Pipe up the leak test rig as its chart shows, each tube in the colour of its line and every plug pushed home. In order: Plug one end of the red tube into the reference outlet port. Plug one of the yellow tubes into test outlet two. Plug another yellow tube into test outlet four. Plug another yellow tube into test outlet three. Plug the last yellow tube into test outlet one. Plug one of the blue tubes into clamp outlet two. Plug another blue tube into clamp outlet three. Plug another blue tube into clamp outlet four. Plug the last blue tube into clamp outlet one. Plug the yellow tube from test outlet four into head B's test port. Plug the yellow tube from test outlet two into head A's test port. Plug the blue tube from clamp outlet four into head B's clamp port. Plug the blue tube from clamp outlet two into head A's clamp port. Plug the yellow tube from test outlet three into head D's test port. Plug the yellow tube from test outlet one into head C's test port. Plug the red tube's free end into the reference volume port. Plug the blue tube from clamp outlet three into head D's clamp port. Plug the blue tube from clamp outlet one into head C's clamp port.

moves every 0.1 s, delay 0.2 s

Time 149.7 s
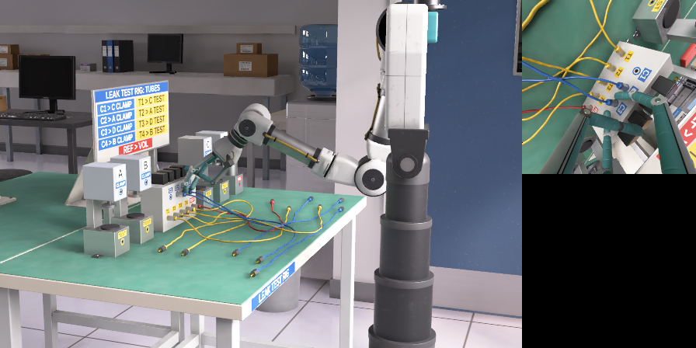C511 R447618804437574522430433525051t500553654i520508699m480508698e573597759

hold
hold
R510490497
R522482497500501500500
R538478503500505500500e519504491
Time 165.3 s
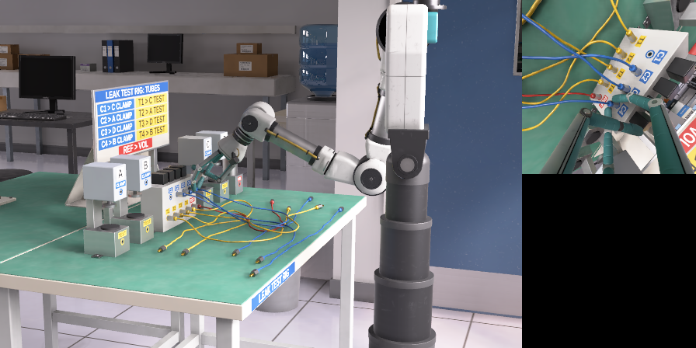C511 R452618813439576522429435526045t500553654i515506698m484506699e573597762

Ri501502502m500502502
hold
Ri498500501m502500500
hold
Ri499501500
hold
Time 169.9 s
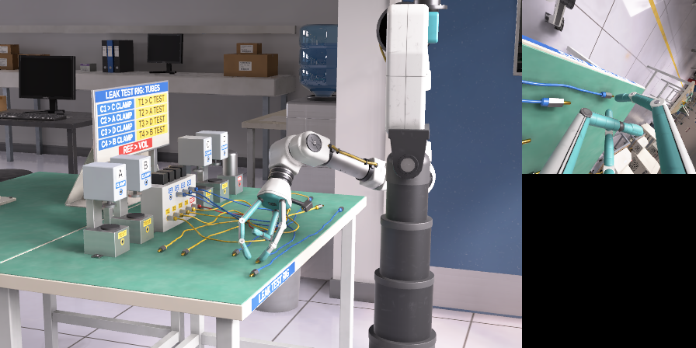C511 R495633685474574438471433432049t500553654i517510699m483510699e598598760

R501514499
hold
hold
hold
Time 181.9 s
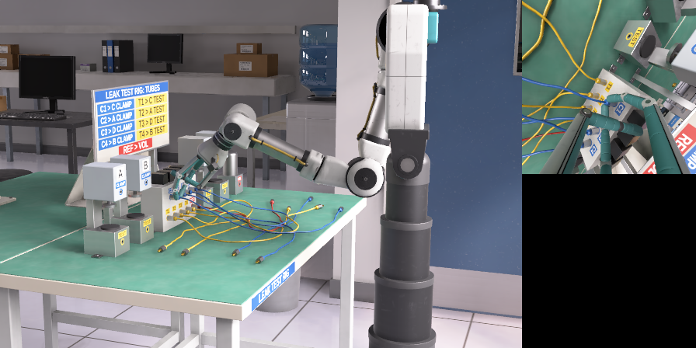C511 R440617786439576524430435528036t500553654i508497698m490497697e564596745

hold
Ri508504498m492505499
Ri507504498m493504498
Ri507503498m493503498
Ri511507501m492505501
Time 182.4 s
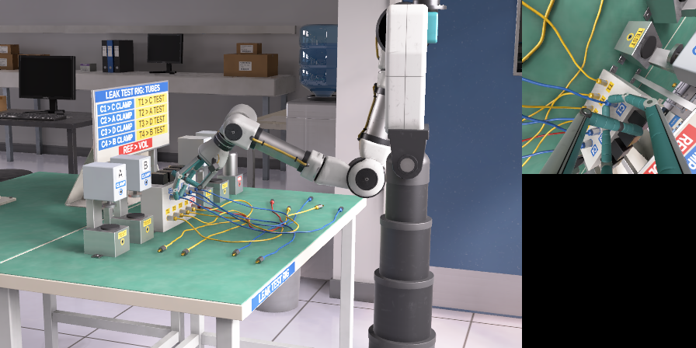C511 R440617785439576524430435528037t500553654i510500696m488501697e565596745

Ri505507503m497506503
Ri501506503m500506503
Rm503503502
Ri498501501
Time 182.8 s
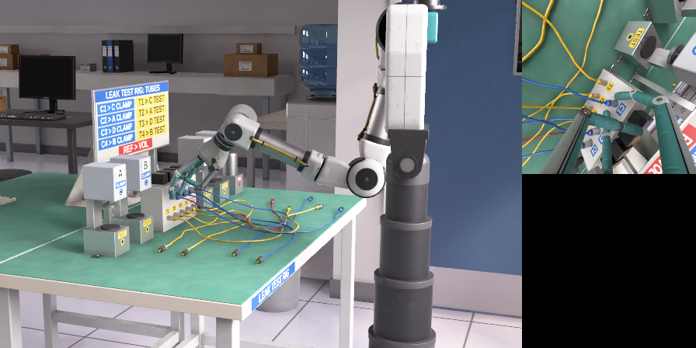C511 R440617785439576524430435528052t500553654i520508698m480507698e565596745

hold
Rm501501500
Ri499500500
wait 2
R508490493
R514482487500499500500
R515479477500494500500
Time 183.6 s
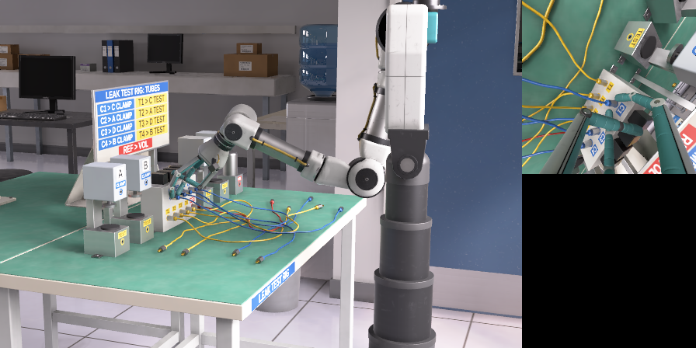C511 R440617785439576524430435528049t500553654i517510699m483510699e565596745

R512481471500488500500
R506488468500482500500
R501492469500479500500
R498496472500477500500
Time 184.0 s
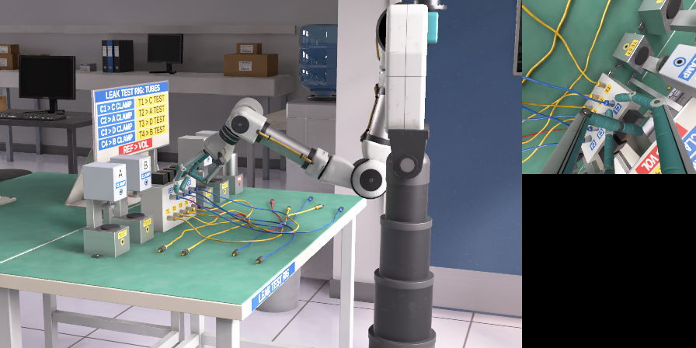C511 R444612779438576521428435524049t500553654i517510699m483510699e568596743

R496497474500476501500
R495499476500476501500
R495499477500476501500
R495499477500476500500
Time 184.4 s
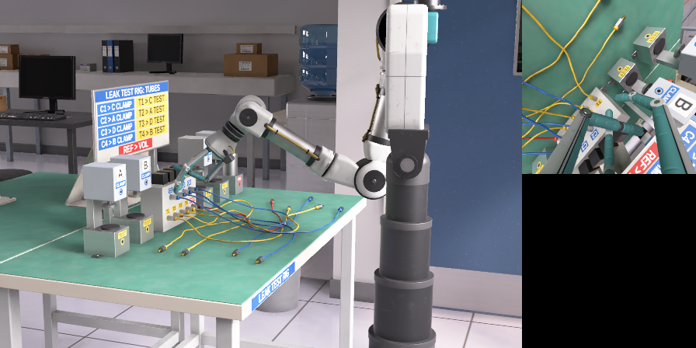C511 R443611769435576505425434506049t500553654i517510699m483510699e570597748

R495499478500476500500
R495500478499476500500
R495501479499476500500
R494501480499475500500
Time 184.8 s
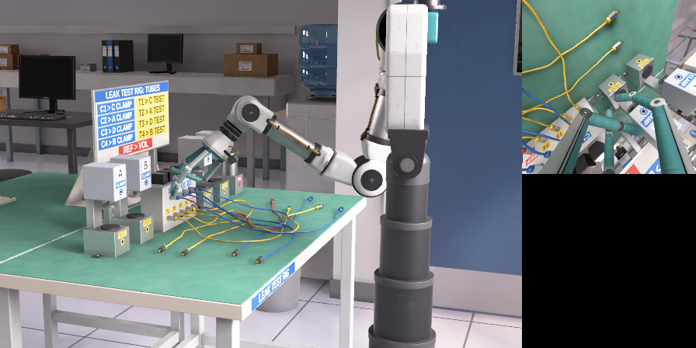C511 R441611761435575488426434485049t500553654i517510699m483510699e569597756

R494502479500475501500
R494502480500476501500
R494505479500476500500
R494506480499476500500
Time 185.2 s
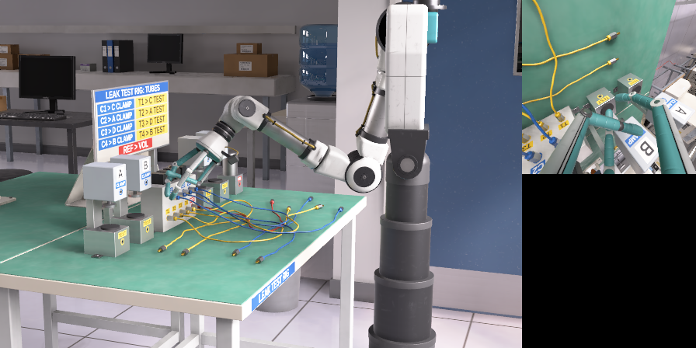C511 R440611753441575470433434466049t500553654i517510699m483510699e565595765

R494509480499476500500
R494512481499476500500e478489515
R494514482500476501500e477488513
R494518484500476501500e476487512
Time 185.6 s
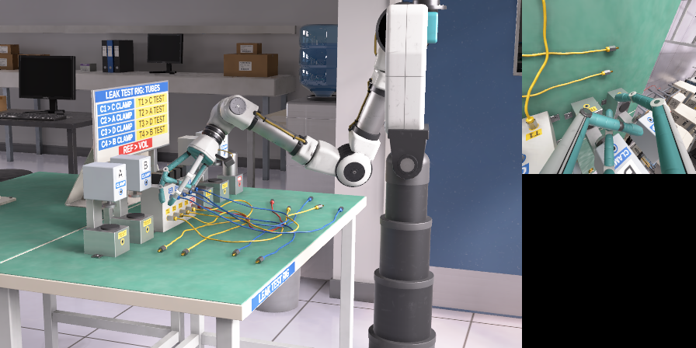C511 R438614745451575455445434449049t500553654i517510699m483510699e559592772

R494522486500476500500
R495526487500476500500
R495528488500478500500
R497528491500484500500
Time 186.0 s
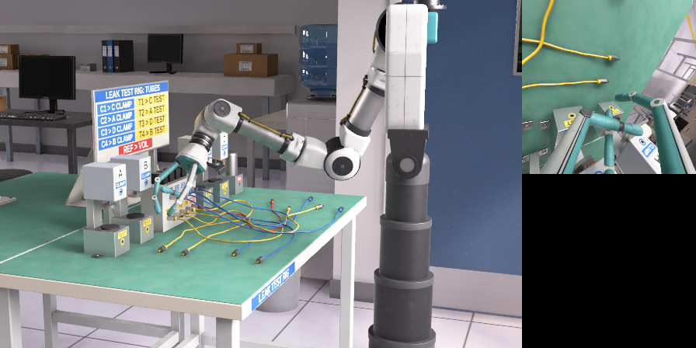C511 R437619740463575445459433438049t500553654i517510699m483510699e551588776

R498525494500490500500
R500517496
hold
hold
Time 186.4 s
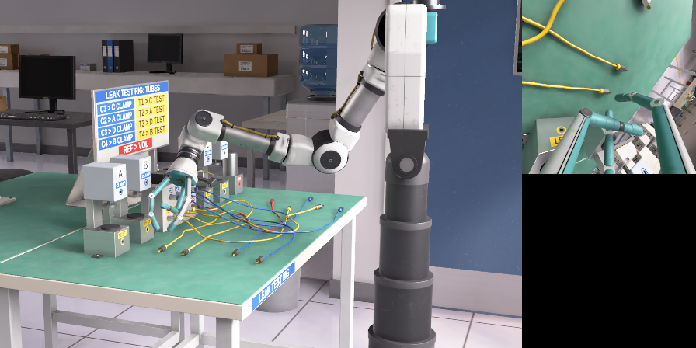C511 R436629736478574437475433430049t500553654i517510699m483510699e544584777

R501500499
hold
hold
R501510499
R501521499500500501500
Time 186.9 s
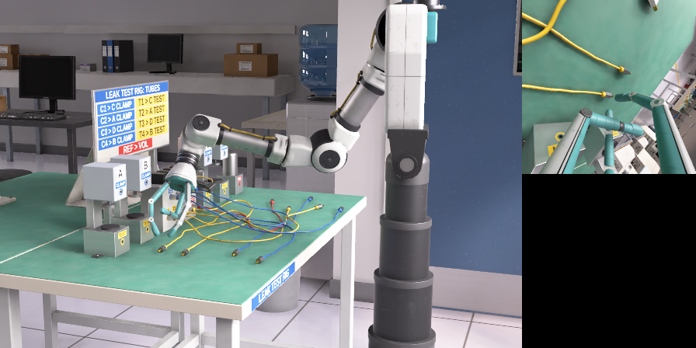C511 R436632735479574437476433430049t500553654i517510699m483510699e544584777

R501526499
R501522499
R500513499
hold
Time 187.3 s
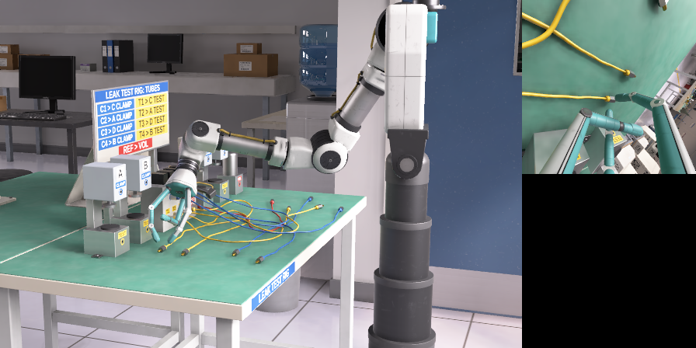C511 R436637736479574437476433430049t500553654i517510699m483510699e544584776

hold
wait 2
Ri492495499m508495499
hold
Ri492495498m508495498
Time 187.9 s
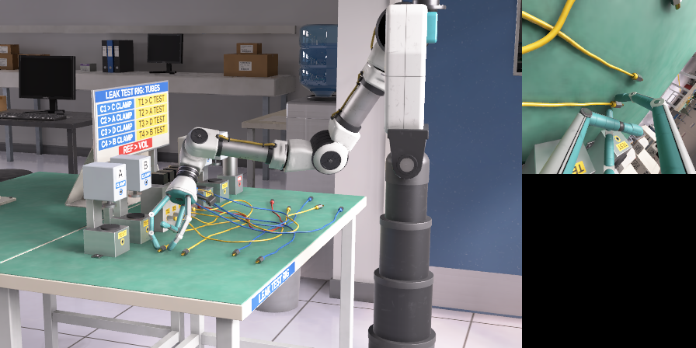C511 R436641736478574437476433430049t500553654i517510699m483510699e544584776

Ri491494497m509494498
R501500499i491493497m509494497
Ri492494498
Ri493496498m507495498
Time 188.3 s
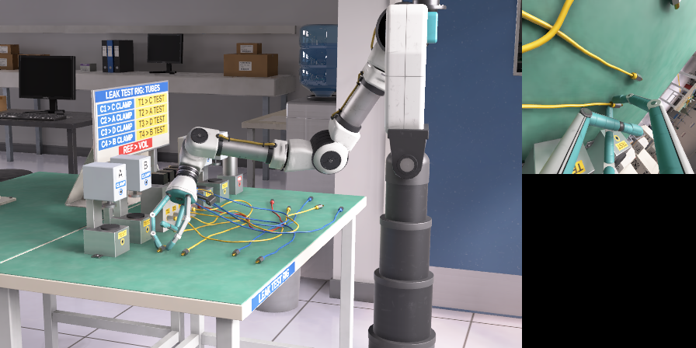C511 R436640735478574437477433430040t500553654i511507698m489507699e544584776

Ri493497498m507496498
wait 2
R502500499
R501499499
R501497499
R501494500i494498498
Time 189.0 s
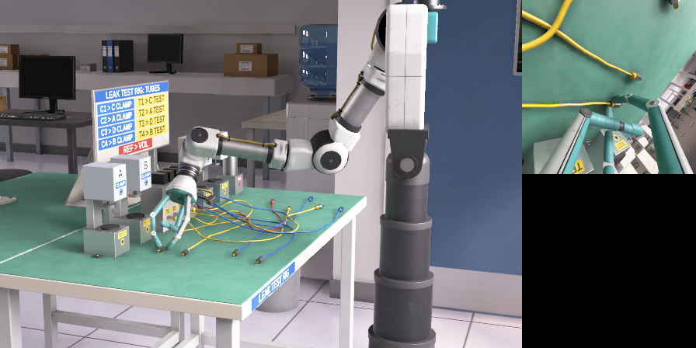C511 R436640735478574436477433430038t500553654i510505699m489505699e544584776

R501489500
R501483499
R501478499
R501476499
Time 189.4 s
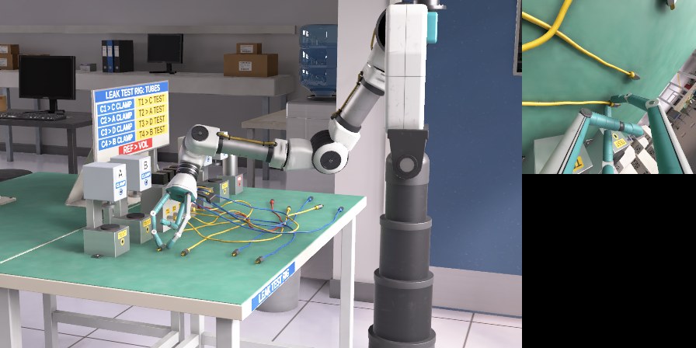C511 R436638735478574437476433430037t500553654i511504699m490502699e544584776

R501481499
hold
R501495499
hold
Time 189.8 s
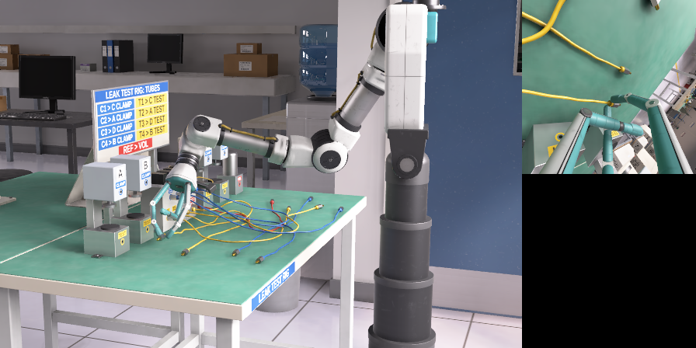C511 R436632735478574437477433430037t500553654i511504699m490502699e544584777

hold
hold
R502493501500506500500
R504487503500512500500e516510495
R505483504500518500500
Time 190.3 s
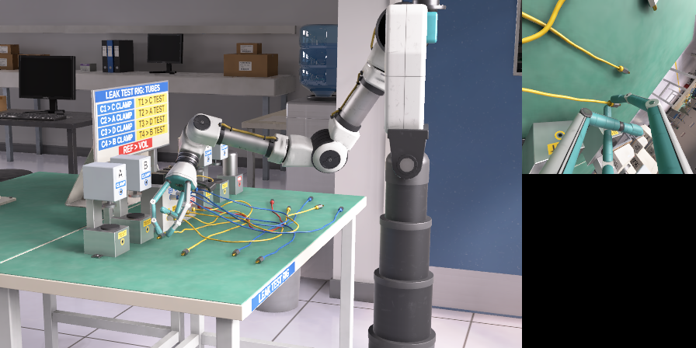C511 R436631735478574437476433430037t500553654i511504699m490502699e544584778

R506483503500522500500
R505485503500524500500
R505487503499525500500
R505487503499526500500
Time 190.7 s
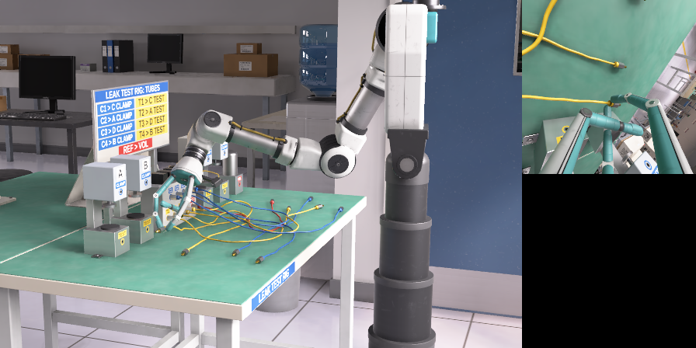C511 R436627737468574441465433435037t500553654i511504699m490502699e551588775

R505488503500526501500
R506490504500525501500
R506491504500525501500e522511468
R506494505500525500500
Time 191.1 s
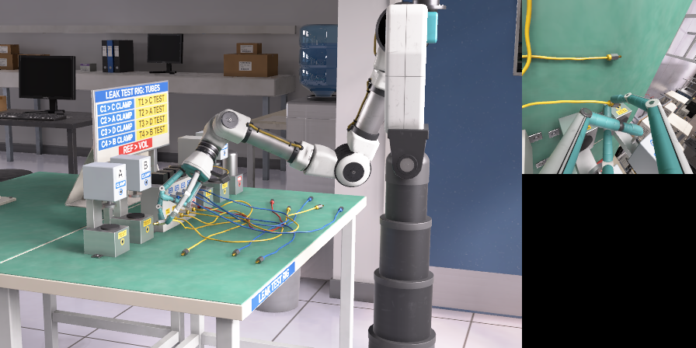C511 R437623739453574452447433448037t500553654i511504699m490502699e560593769

R505497505500526500500
R505501506500526500500
R505503505500525500500
R504505504500525500500
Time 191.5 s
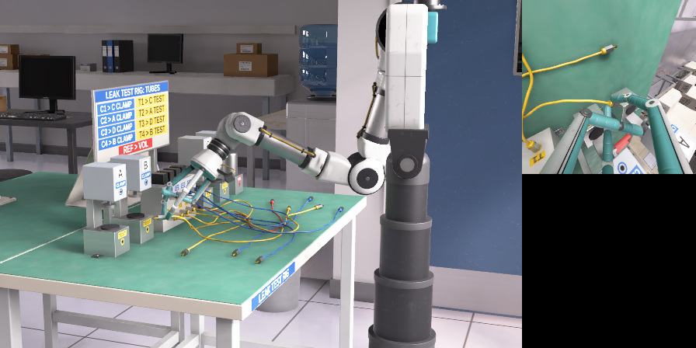C511 R438621742441574468435433465037t500553654i511504699m490502699e567596758

R504507503501525500500
R503508502501526501500
R503510501501526500500
R502510501501526500500e506497468
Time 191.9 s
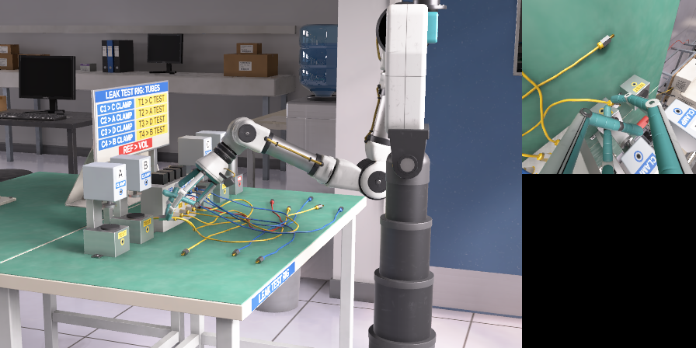C511 R438623745434574485428433485037t500553654i511504699m490502699e572597746

R500511501501525500500e503498484
R498512501501525501500e499498492
R495513502500523501500e494498497
R490515504500517501500e489499507
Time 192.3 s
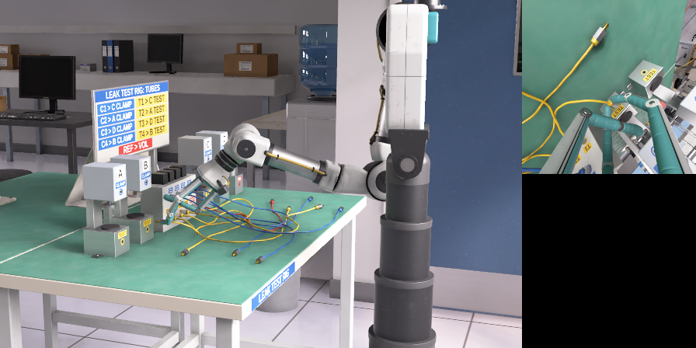C511 R439627747433574505426433506037t500553654i511504699m490502699e574597734

R486515506e486500513
R488511506e489500512
Re494500506
hold
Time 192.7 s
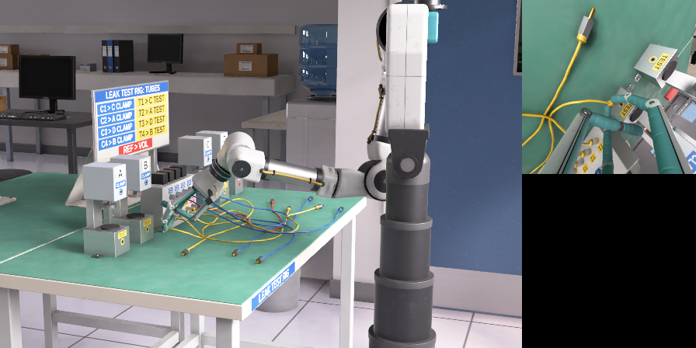C511 R436632750435574519430432522037t500553654i511504699m490502699e571596735

hold
hold
R499499499
R496499500
